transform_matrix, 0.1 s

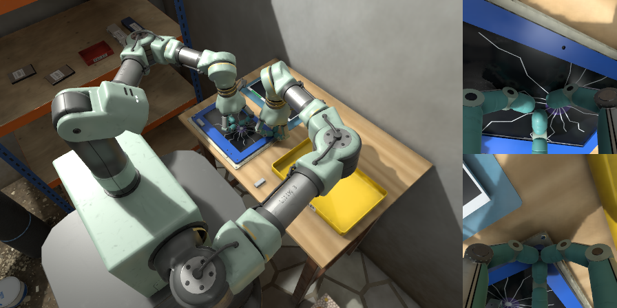R 485 86 836, 0 0 -100, -86 -51 0, 5, tips 0 -11 131, 9 5 132, -9 5 132. L 418 201 829, 3 -14 -99, 79 -60 11, 14, tips 0 17 130, 11 -8 126, -12 -7 128. Base. Camera 32 -373 1644, 30 49 -82, 79 -61 -8
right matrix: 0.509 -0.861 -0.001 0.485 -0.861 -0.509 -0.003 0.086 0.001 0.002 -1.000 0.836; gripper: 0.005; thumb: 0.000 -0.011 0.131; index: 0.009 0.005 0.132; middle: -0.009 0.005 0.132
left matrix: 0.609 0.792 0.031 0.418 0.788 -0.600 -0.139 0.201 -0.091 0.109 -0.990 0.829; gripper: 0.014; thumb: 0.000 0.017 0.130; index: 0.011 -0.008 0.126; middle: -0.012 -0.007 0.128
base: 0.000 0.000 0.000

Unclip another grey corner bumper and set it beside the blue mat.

right matrix: 0.508 -0.861 -0.004 0.487 -0.861 -0.508 -0.004 0.087 0.002 0.005 -1.000 0.837; gripper: 0.000; thumb: 0.000 -0.004 0.127; index: -0.002 -0.002 0.123; middle: 0.003 -0.001 0.123
left matrix: 0.611 0.792 0.009 0.416 0.781 -0.601 -0.171 0.199 -0.129 0.112 -0.985 0.810; gripper: 0.022; thumb: 0.000 0.018 0.132; index: 0.016 -0.009 0.132; middle: -0.016 -0.009 0.132
